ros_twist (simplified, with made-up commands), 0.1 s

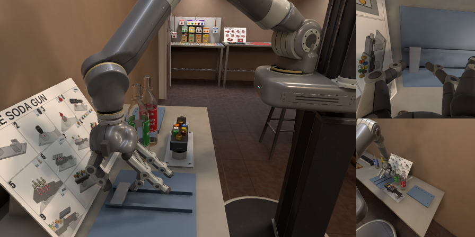R 524 408 55, -4 -1 -100, -99 -11 4, 48, tips 0 -36 176, 30 125 157, 0 35 178, -30 122 160. Base. Camera 298 879 451, 15 -91 -39, -98 -17 2

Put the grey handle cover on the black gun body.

twist: {linear: {x: 0.003, y: -0.003, z: -0.026}, angular: {x: 0.00, y: 0.00, z: 0.00}}
gripper: {position: 0.045}
thumb: {thumb_x: 0.000, thumb_y: 0.031, thumb_z: 0.000}
index: {index_x: 0.000, index_y: 0.000, index_z: 0.000}
middle: {middle_x: 0.000, middle_y: -0.023, middle_z: -0.002}
ring: {ring_x: 0.000, ring_y: 0.000, ring_z: 0.000}
cmd_vel: {linear: {x: 0.000, y: 0.000}, angular: {z: 0.00}}
